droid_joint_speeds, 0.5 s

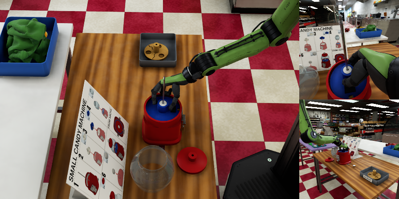R joints -5 17 87 -33 72, 513 -284 158, 46 37 -81, 63 -77 1, 49, tips 15 15 125, 23 78 126, 6 79 126, -10 41 64. Torso joints 897. Base. Camera 991 616 1406, -27 -58 -77, -91 41 1

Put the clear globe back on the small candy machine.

[-0.36, 0.26, 0.75, -0.48, 0.26, 0.24, 0.002, -0.023, 0.000, 0.000, 0.025, 0.000, 0.000, 0.026, 0.000, 0.000, -0.003, 0.004, 0.000, 0.000, 0.000, 0.000]
